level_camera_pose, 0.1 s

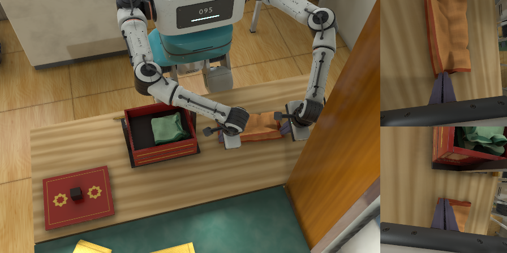R 123 1207 744, -8 94 33, -15 -34 93, 2. L 351 1207 777, -8 94 33, -15 -34 93, 1. Base. Camera 1227, 0 84 55, 100 -1 0
R531802436492594533485466593002 L588802444492594533485466593001 B500500500

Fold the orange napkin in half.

R531802436492594533485466593018 L588802444492594533485466593018
